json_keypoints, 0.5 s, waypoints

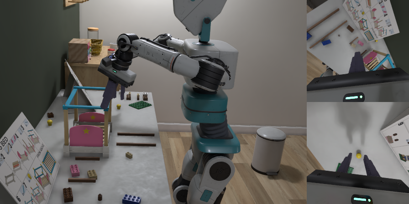R 479 -518 88, -1 1 -100, 86 -51 -1, 48. L 475 333 342, 32 -14 -94, 84 -41 35, 0. Base. Camera 350 1504 772, -4 -94 -33, -100 3 6
{"right": {"points": [480.0, -519.5, 208.4, 449.8, -501.1, 88.7, 508.2, -535.8, 88.0]}, "left": {"points": [436.7, 350.1, 454.6, 483.1, 328.8, 345.5, 466.2, 336.9, 338.5]}, "base": [0.0, 0.0, 0.000]}

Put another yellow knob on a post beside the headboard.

{"right": {"points": [478.0, -537.2, 187.3, 447.9, -520.8, 67.4, 508.0, -552.6, 67.2]}, "left": {"points": [439.3, 353.4, 456.8, 485.8, 332.3, 347.8, 468.9, 340.4, 340.8]}}
